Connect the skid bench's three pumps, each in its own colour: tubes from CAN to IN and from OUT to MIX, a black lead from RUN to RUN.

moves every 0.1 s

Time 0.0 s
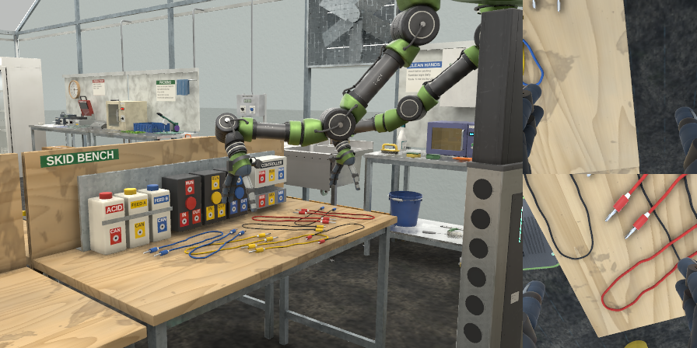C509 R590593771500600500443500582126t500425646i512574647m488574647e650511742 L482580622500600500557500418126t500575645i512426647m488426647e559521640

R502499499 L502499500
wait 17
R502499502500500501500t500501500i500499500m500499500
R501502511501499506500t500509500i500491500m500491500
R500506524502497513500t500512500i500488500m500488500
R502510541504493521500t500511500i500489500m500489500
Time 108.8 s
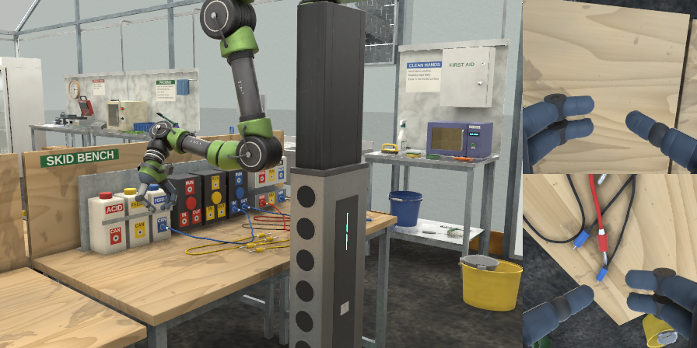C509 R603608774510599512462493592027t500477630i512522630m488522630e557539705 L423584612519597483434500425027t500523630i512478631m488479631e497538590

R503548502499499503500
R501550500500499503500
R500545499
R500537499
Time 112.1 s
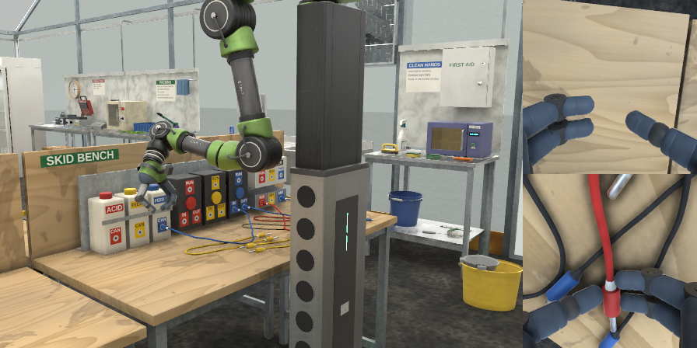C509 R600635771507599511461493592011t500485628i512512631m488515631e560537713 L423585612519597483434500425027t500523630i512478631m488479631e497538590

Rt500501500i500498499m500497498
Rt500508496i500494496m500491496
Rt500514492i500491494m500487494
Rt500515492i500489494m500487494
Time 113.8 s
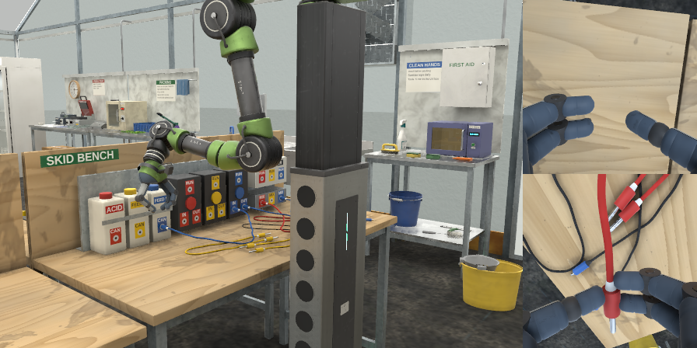C509 R587607767505599511446494584007t500488626i512511630m488514630e551541695 L423584612519597483434500425027t500523630i512478631m488479631e497538590

R462456483498469500500
R462457483498465500500
R462459483498463500500
R463461484498462500500
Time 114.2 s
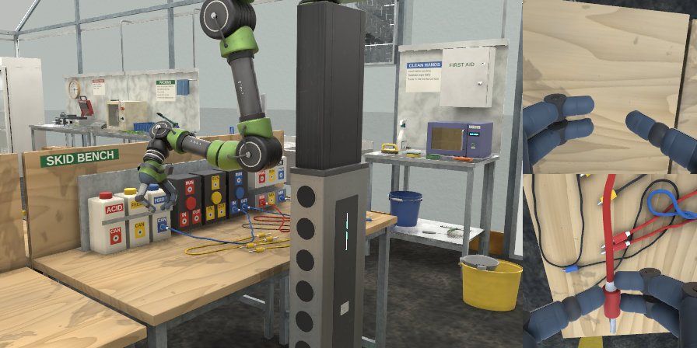C509 R574592761502600510416496555007t500488626i512511630m488514631e548541682 L423584612519597483434500425027t500523630i512478631m488479631e497538590

R463463485498462500500
R463466486499462500500
R462468486499462500500
R461470486499462500500
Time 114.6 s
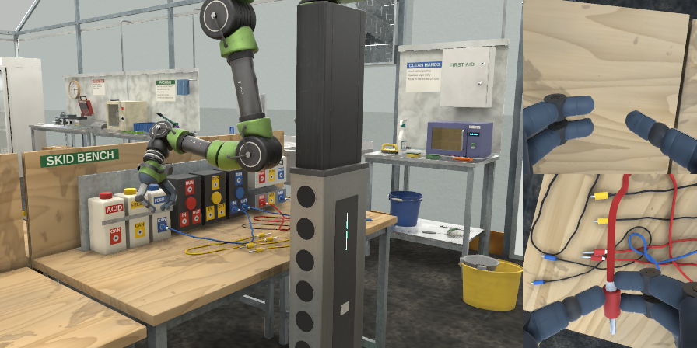C509 R560580756498600508401497511007t500488626i512511630m488514631e549540671 L423584612519597483434500425027t500523630i512478631m488479631e497538590

R460471486500462500500
R459471487500463500500
R458471486500463500500
R455471485501463500500
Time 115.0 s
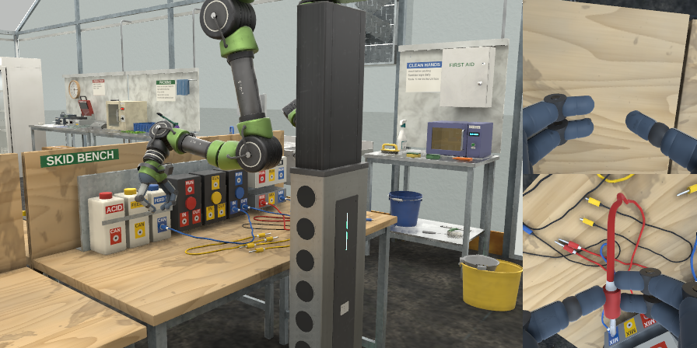C509 R545569752496600506406498465007t500488626i512511631m488514631e555539664 L423584612519597483434500425027t500523630i512478631m488479631e497538590

R453473483501464500500
R450480480502466501500
R449489476502469501500
R449500472502475501500
